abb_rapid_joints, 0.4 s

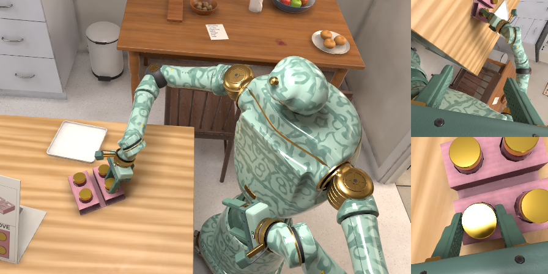R joints 69 57 -79 106 -154 80 40, 539 -308 73, 42 -6 -91, -15 -99 -1, 43. L joints 89 58 -48 117 149 -91 89, 408 141 424, 5 -77 -64, -6 -64 76, 70. Torso joints 306. Base. Camera 778 403 1225, -44 -48 -76, -81 57 11
T_ROB_R: MoveAbsJ [69.2,57.4,-79.1,105.7,-153.8,80.4,39.9], vmax, fine, tool0;
T_ROB_R: g_MoveTo 43.0;
T_ROB_L: MoveAbsJ [89.3,58.2,-47.6,117.2,149.2,-91.0,89.4], vmax, fine, tool0;
T_ROB_L: g_MoveTo 70.2;
Set_torso [306.4];
Set_base [0.0,0.0,0.0];

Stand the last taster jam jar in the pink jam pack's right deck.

T_ROB_R: MoveAbsJ [67.7,56.8,-79.2,104.7,-154.7,78.8,40.8], vmax, fine, tool0;
T_ROB_R: g_MoveTo 33.1;
Set_base [0.2,0.1,0.0];
